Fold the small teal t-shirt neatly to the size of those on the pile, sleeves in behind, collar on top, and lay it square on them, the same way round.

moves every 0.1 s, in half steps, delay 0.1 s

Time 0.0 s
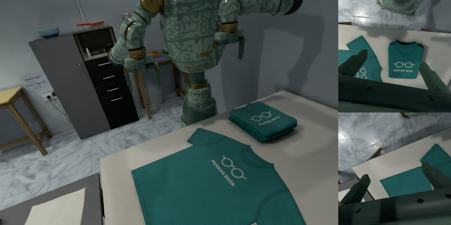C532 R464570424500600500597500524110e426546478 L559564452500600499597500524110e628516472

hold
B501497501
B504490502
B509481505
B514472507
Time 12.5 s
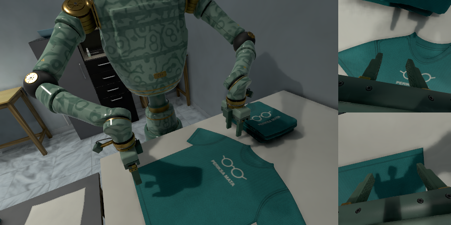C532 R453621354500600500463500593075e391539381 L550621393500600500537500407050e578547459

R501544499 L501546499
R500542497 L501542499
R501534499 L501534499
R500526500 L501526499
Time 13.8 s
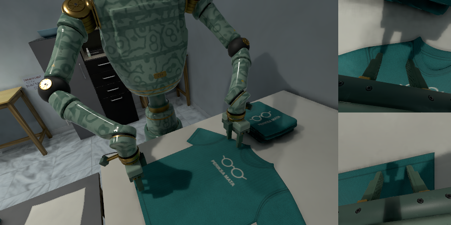C532 R453634353500600500463500593050e397545384 L551635392500600500537500407050e572552457

R499504501 L499504501
R500504500 L500506500
R500504500 L500506500
R500506500 L500504500
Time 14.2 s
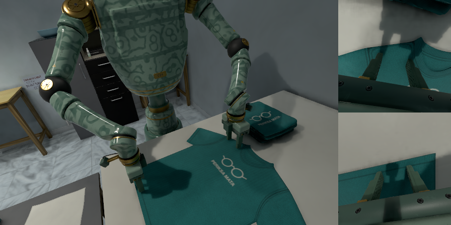C532 R453636353500600500463500593050e398546384 L551636392500600500537500407050e571553457

R499506501 L500504500
R499504501 L500504500
R500504500 L499504501
R500504500 L499504501
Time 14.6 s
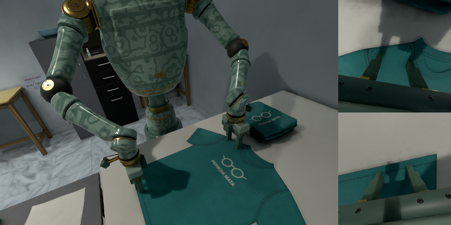C532 R453637353500600500463500593050e398546384 L551637392500600500537500407050e570553457

R500504503 L500506500
R500504503 L500506500
R500504500
R500504500
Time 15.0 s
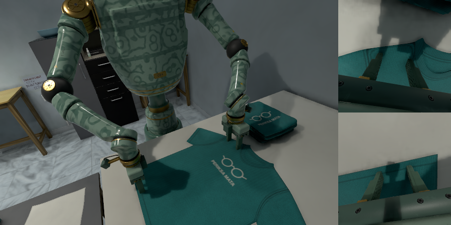C532 R453638353500600499463501593050e399547385 L551638392500600499537499407050e570553457

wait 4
R500504500500500500495 L500504500501500501495
hold
hold
hold
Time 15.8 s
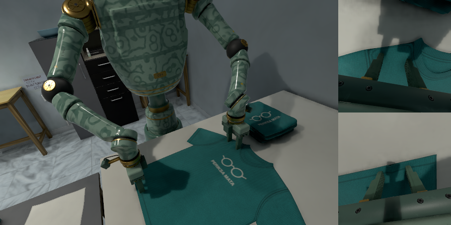C532 R453638353500600499463501593045e399547385 L551637392500600500537500407045e570553456

R499506501500500500495 L500504503501500499496
hold
R499504501
hold
R499504501500500500496 L500506503501500501495
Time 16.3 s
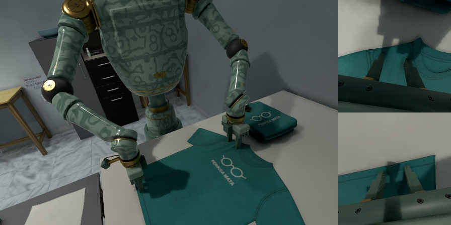C532 R453638353500600499463501593041e399547385 L551638392501600500537499407042e570553456

hold
L500504503
hold
R499506501501500501496 L500504503500500500496
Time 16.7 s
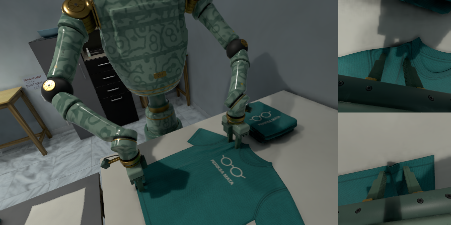C532 R453638353500600499463501593037e399547385 L551637392500600500537500407037e570553456

hold
R499504501500500500500 L500506503
hold
R500504500500500500495 L500504503503500500496
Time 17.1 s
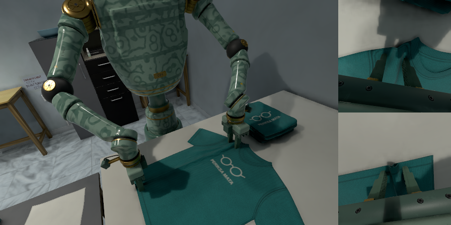C532 R453638353500600499463501593033e399547385 L551638392500600499537499407033e570553457

hold
R499506501
hold
R499504501500500500496 L500506503500500500495
hold
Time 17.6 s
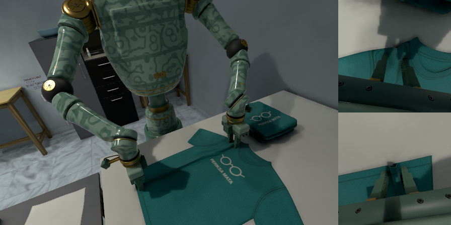C532 R453638353500600499463501593029e399547385 L551637392500600500537500407030e570553456

L500504503
hold
R500506500500500500496 L500506503501500501496
hold
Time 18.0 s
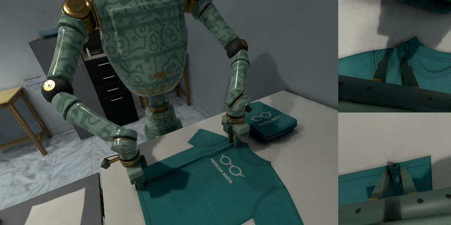C532 R453638353500600499462501593022e399547385 L551638392500600500537500407021e570553456

R499504501
L500504500
R499504501501500501495 L500504503500500500496
hold
R500506500 L500506503
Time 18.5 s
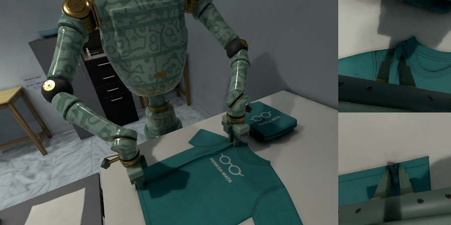C532 R453638353500600499462501593017e399547385 L551638392500600499537500407018e570553457

hold
R499504501500502500494 L500504503503498500494
hold
L501506501500500500500
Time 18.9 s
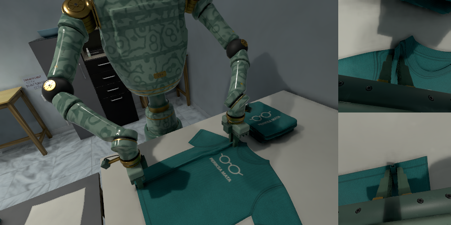C532 R453638353500600500463500593012e399547385 L551637392500600500538500407012e570553456

hold
R499506501500500500494 L500504503500500500494
R499506501500500500494 L501504501501500499494
R499504501
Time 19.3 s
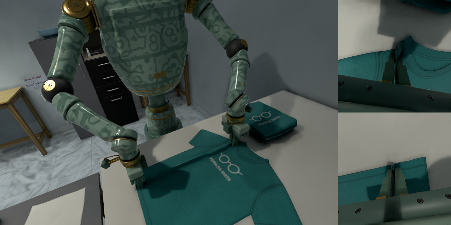C532 R453638353500600499463501593005e399547385 L551637392500600499538499407005e570553457

L500506503
hold
R499506501 L501504501501500501490
hold
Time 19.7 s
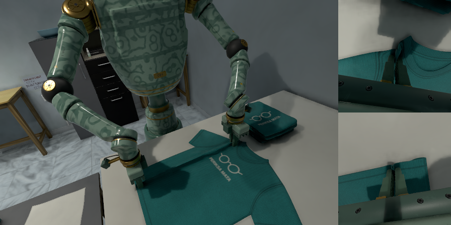C532 R453638353500600499463501593005e399547385 L551638392500600500538500407005e570553456

L501506501500500500500
R499504501
L500504503
hold
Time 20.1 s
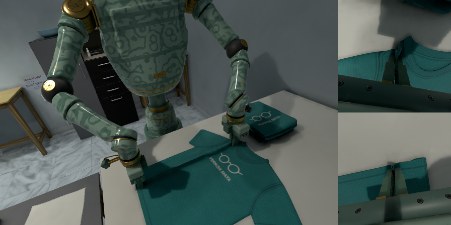C532 R453638353500600499463501593005e399547385 L551638392500600500538500407004e570553457

R499506501
hold
R499504501 L501506501
hold
hold
hold
L500504503
R499506501
hold
hold
R499504501 L501506501
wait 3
R499506501 L500504503
hold
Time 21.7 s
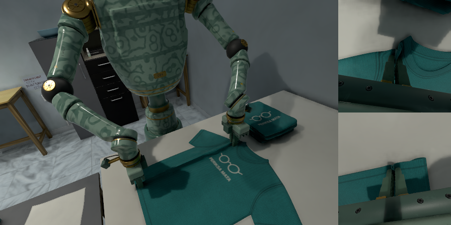C532 R453638353500600499463501593005e399547385 L551637392500600500538500407004e570553456

hold
R499504501
L501506501
hold
hold
R499506501 L501504501
hold
hold
R499504501
hold
L500506503
hold
R499506501 L501504501
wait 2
R499504501
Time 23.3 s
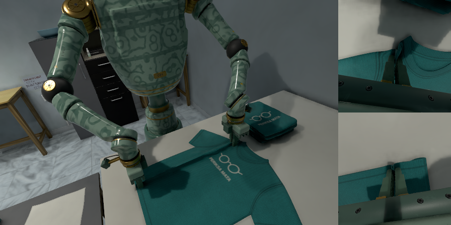C532 R453638353500600499463501593005e399547385 L551637392500600500538500407004e570553456

hold
hold
R499506501
hold
R499504501
hold
L500506503
hold
R499506501 L501504501
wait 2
R497502500503498500500 L501500501
R496498502 L503496503
R497490500 L503490503
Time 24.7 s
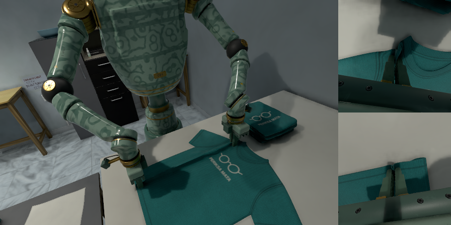C532 R453637353500600500462500593005e399547385 L551637392500600500538500407004e570553457

R497480500 L501480501
R499472499 L500472500
R500468500 L500468500
R501464499 L500464500
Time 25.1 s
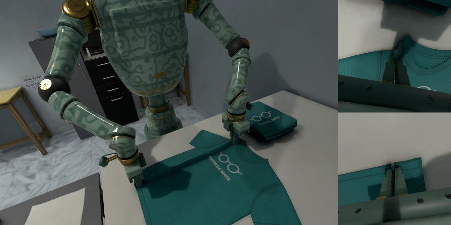C532 R453634353500600500462500593004e397545384 L551634393500600500538500407004e572552457

R500458497 L500460500
R501454499 L501456499
R501454499 L500452497
R500452497 L500450497
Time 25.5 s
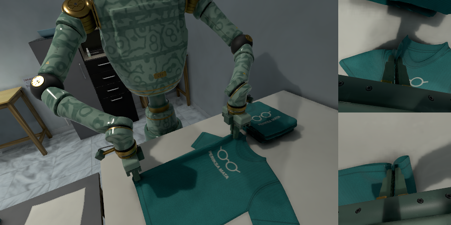C532 R453625352500600500462500593004e393542382 L551625392500600500538500407004e576549458

R500450497 L503448497
R501446496 L501448496
R501448496 L501448496
R501448496 L501448496
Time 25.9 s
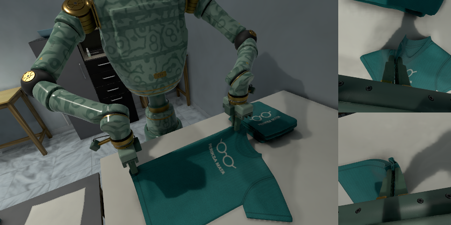C532 R453614352500600500462500593004e390537380 L551614392500600500538500407004e579545458

R503448497 L501448496
R503448494 L503450494
R503452494 L503452497
R501454496 L501454496
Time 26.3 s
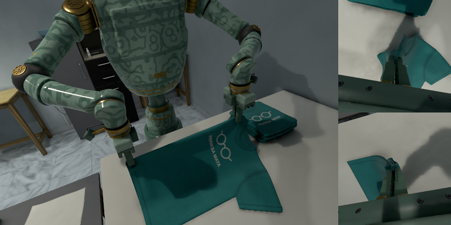C532 R453603351500600500462500593004e388532378 L552603391500600500538500407004e583541456

R501458496 L501458496
R501462496 L501462496
R501466496 L501466496
R501472496 L503472497
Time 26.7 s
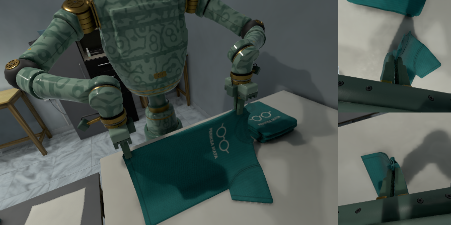C532 R454594350500600500462500593004e387527376 L552594390500600500538500407004e585536455

R501478496 L503478497
R501484499 L501484499
R500488500 L501488499
R500494500 L500494500
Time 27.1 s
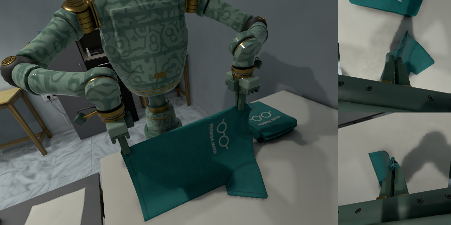C532 R454589349500600501462500593004e387525375 L552589389500600500538500407004e586534454

hold
hold
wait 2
L499500501
R499506504497500500500 L497506503499502499500
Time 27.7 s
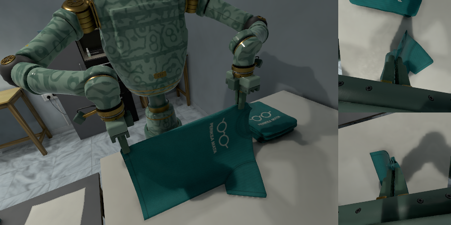C532 R454588349500600501462499593004e387525375 L553588389500600500538500407004e586533454

R499512507494500500500 L497514506497502497500
R499518507493500499500 L497518506494500497500
R496520507494500497500 L497520506494500497500
R495520509494500497500 L498520509494500497500
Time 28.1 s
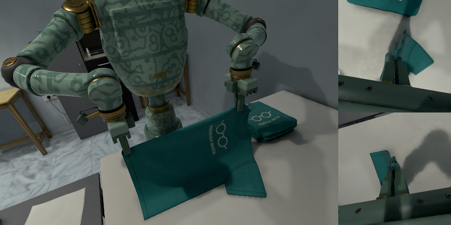C532 R454591350501600497462503593004e387526375 L552591390501600497537497407004e586535455

R495520509493500496500 L496520510493500496500
R495522512493500496500 L496522513491500498500
R495522514491500498500 L495522514491500498500
R494522516490500496500 L494522516490500496500
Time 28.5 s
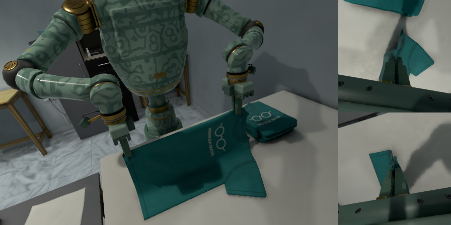C532 R453596352503600492462509592004e384529378 L551596392503600492537491408004e586538459

R491522519490500496500 L493522520490500496500
R490522523490500496500 L490522523488500495500
R491522525488500495500 L490522526488500495500
R490522526488500495500 L491522525488500495500
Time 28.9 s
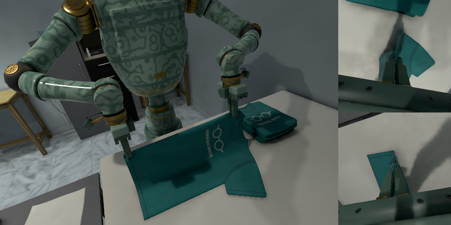C532 R452601356506599484463517591004e380531381 L549601396507599484537483409004e586541464

R489522525488500495500 L491522525488500495500
R489524525488500495500 L490524526490500496500
R489524525490500496500 L489524527490500496500
R490524526490500496500 L490524526488500495500
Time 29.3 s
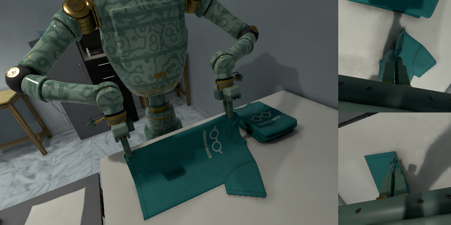C532 R449607362510597476464526589004e376534386 L547607401509597476536475410004e586544471

R490524526488500495500 L490524526488500495500
R489524527488500495500 L489524527490500496500
R489524527490500496500 L489524527490500496500
R489524527490500496500 L489524527488500495500
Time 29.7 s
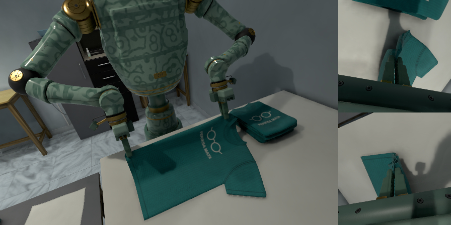C532 R447612367513594468465534587004e372537390 L545612407513594469535466413004e585546477

R489524527490500496500 L490524529488500495500
R487524529490500496500 L490524529490500496500
R487524529490500496500 L489522527491500495500
R489522527490500496500 L489522527491500495500
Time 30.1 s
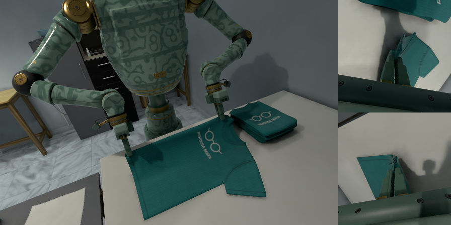C532 R444617373515591461466541584004e370540395 L543617413515591462534459416004e584549484

R489522527491500495500 L489522527490500496500
R489520527493500496500 L489520527491500498500
R489520527491500498500 L490520529493500496500
R489518527490500496500 L492518527491500495500
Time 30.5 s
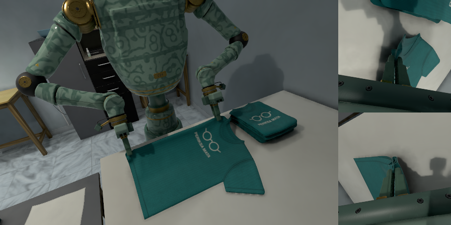C532 R442622379518588456467548581004e367542400 L540622419518588456533452418004e582551489

R489518527490500496500 L490518526490500496500
R489518527493500496500 L490518526491500498500
R491518525494500497500 L489516525494500497500
R491518522496500499500 L490516523496500499500
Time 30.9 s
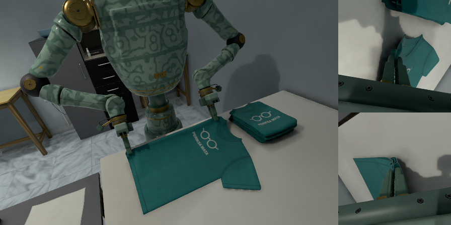C532 R440626385520584450469554578004e366545405 L538626425520585450532447422004e580553494

R490518520496500499500 L493518520496500499500
R491516519 L494518519497500497500
R492516517497500500500e503506506 L492516517497500497500
R494516516 L494516516
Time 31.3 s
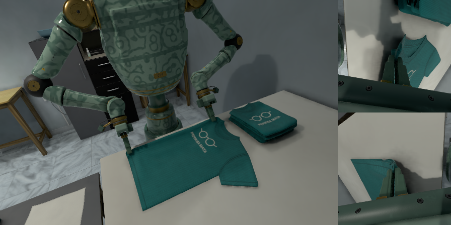C532 R438630389521583448469556577004e366547408 L536630429521583448531444423004e578554497

R495516514499500499500 L495516514497500500500
R494514513499500499500 L495514514
R495512512 L496512513
L497508506
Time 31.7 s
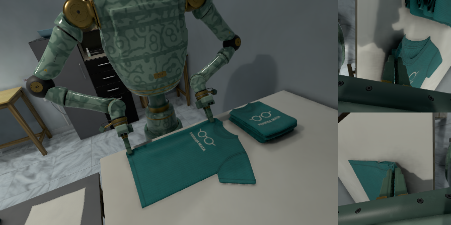C532 R437633392521582447469557576004e366548409 L535634432521582447531443424004e577555498

R500502503 L499502501
R500500500
hold
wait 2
R499498501500500500512 L500498503499500499512
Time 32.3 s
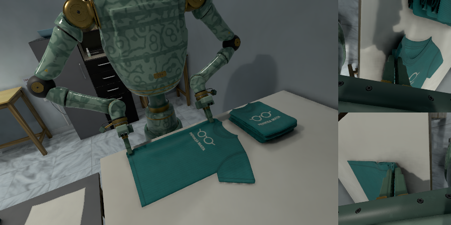C532 R437634392521582447469557576004e366549410 L535634432521582447531443424004e576555499

R497498506499500499522 L499498504499500499522
R498498509 L497496506
R498496509 L496496507
R496496507 L495498509
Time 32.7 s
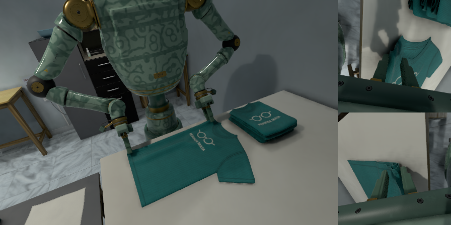C532 R436634394522582446469558576026e366549411 L535634433522582447530442424026e576555499

R495498509500500500504 L496498510500500500504
R495494514 L495492512
R494488516501500501504 L494488516500500500504
R494482516 L492482517503500500500
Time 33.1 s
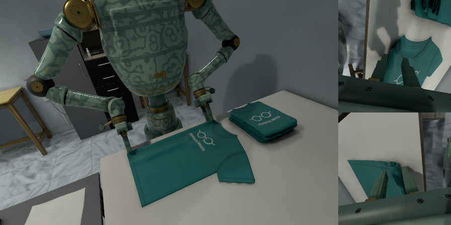C532 R435633396522582447469558576034e365548412 L533633436522582447531442424034e576555501

R494476516504500501506 L494476516504500501506
R495468512507500504500 L496468510509500502500
R499462504512500505510 L499464504512500505510
R502464491512500505500 L504464493512500505500
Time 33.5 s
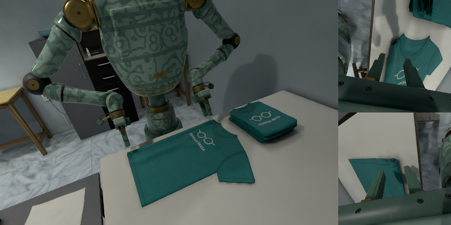C532 R434627399520584450468554578050e362546412 L532627439520585451531447421050e577554503

R508468483512500505500 L506468481512500505500
R510470474513500506500 L509470475514500505500
R513472468516500506500 L513470468514500505500e517492467
R516476461516500506500e512482460 L516474461516500506500
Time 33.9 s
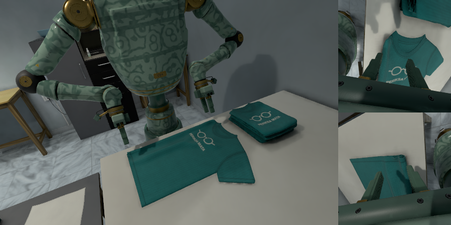C532 R436620395516590459466544583050e361542408 L534620435517590459533456417050e580551500

R519478452517500508500 L519478455517500508500
R521480447517500508500 L520482448517500508500
R524482444519500506500 L522484442520500507500
R524488441520500507500 L524488441520500507500
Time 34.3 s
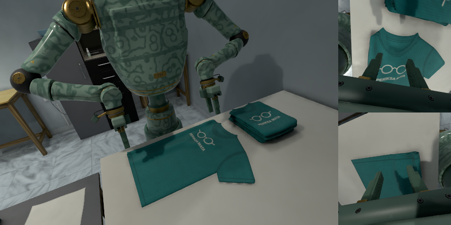C532 R440615384512595471464532588050e365539399 L538615424512595471535468412050e583550491

R524492441519500509500 L524492441517498508500
R527494441517500508500 L524494441517498508500
R524498444517500508500 L522498442517500508500
R523502445516500506500 L523502445515500508500
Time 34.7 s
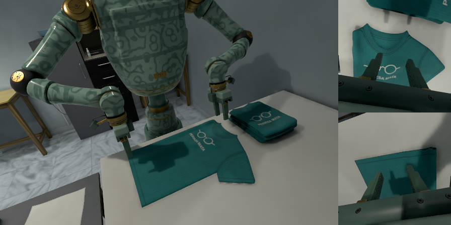C532 R445614371506599484463517591050e373538391 L543614411507599484537483409050e583549479

R523504448514500505500 L520504448515500508500
R519506452514500505500 L520504451513500506500
R518506457512500505500 L519506455512500505500
R515506462510500504500 L515508462510500504500
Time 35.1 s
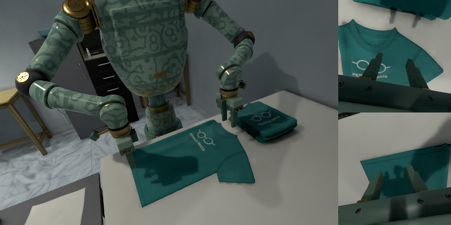C532 R450615360502600495462505592050e382538385 L548615400502600495537495407050e581548468

R514506470507502504500 L513508471509500502500
R508504483 L508504483
R501502496500500500500
hold
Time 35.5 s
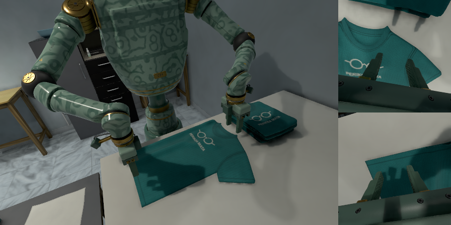C532 R452616354500600500462500593050e389539382 L550616394500600501537500407050e578548460

hold
R500506500 L500508500
R500516500 L500518500
R501528501 L501528501
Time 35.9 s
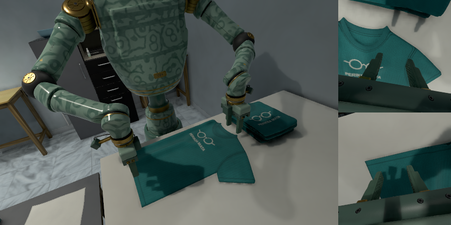C532 R452617354500600500462500593050e389539382 L550617394500600500537500407050e578548460

R501538501 L501538501
R500546500 L501546501
R501550501500500500500 L501550501
R501548501 L501548501
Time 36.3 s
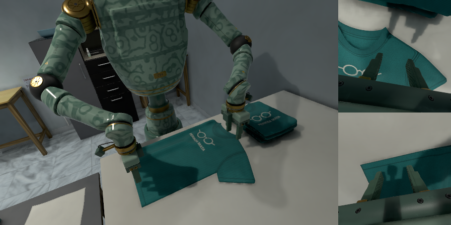C532 R452626355500600500462500593050e392543383 L551626394500600500537500407050e575551460

R503542500500500500500 L499542501
R501532501 L501532501
R500520500 L500520500
R500508500 L500510500
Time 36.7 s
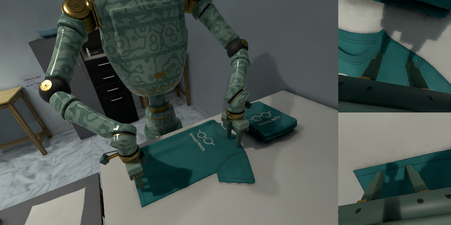C532 R453635354500600500462500593050e397547386 L551635394500600500537500407050e571554459

hold
hold
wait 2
R499502501 L500502500
R499504501 L500504500
